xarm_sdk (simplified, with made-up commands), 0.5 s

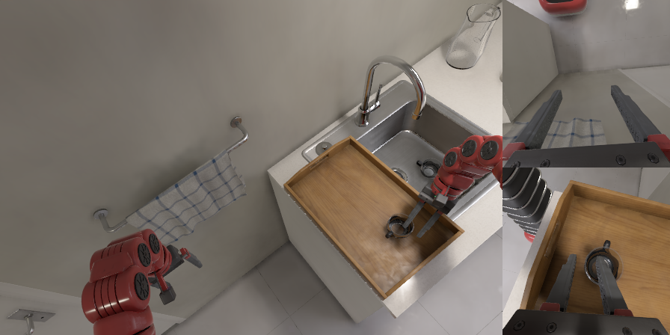R 417 -418 995, -10 58 -81, 98 17 0, 32. L 655 167 1166, 0 0 -100, 0 100 0, 80. Camera 339 -16 1924, 51 -14 -85, -56 -81 -20
right.set_servo_cartesian([417.2, -418.0, 995.0, 179.9, -35.8, 100.1])
right.set_gripper_position(336)
left.set_servo_cartesian([654.8, 167.5, 1165.5, 180.0, -0.1, 180.0])
left.set_gripper_position(850)

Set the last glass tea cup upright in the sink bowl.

right.set_servo_cartesian([416.8, -417.5, 968.5, 180.0, -35.6, 100.1])
left.set_servo_cartesian([654.7, 167.8, 1165.5, 180.0, -0.1, 180.0])
